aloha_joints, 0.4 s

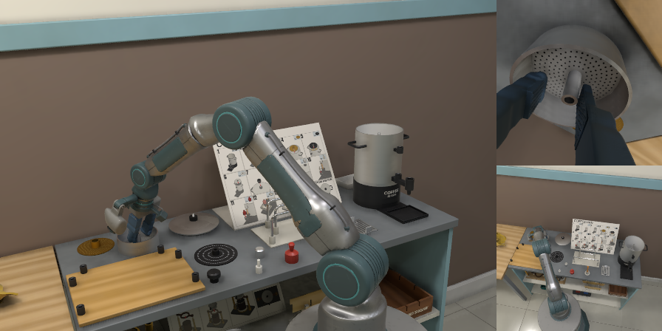R joints -31 38 87 -1 31 2, 642 369 855, 35 20 -91, -51 86 0, 40. Torso joints 43. Base. Camera -759 573 1550, 87 -37 -33, -40 -91 -4
[-0.546, 0.659, 1.518, -0.014, 0.544, 0.027, 0.45, 0.043, 0.000, 0.000, 0.000]

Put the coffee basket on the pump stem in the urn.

[-0.543, 0.654, 1.530, -0.013, 0.529, 0.023, 0.00, 0.043, 0.000, 0.000, 0.000]
